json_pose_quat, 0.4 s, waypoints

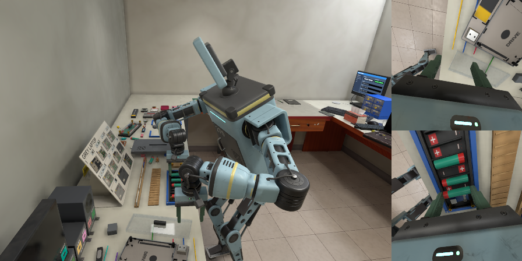R 370 -7 846, 0 1 -100, 96 -27 0, 63. L 443 379 906, -1 1 -100, 96 -28 -1, 70. Base. Camera 689 991 1530, -35 -85 -39, -93 37 4
{"right": {"position": [0.370, -0.007, 0.846], "rotation": [0.004, -0.797, -0.604, -0.003], "gripper": 0.063}, "left": {"position": [0.443, 0.379, 0.906], "rotation": [0.004, -0.800, -0.600, 0.000], "gripper": 0.070}, "base": [0.000, 0.000, 0.000]}

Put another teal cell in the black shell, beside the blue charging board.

{"right": {"position": [0.370, -0.007, 0.826], "rotation": [0.003, -0.797, -0.603, -0.003], "gripper": 0.060}}
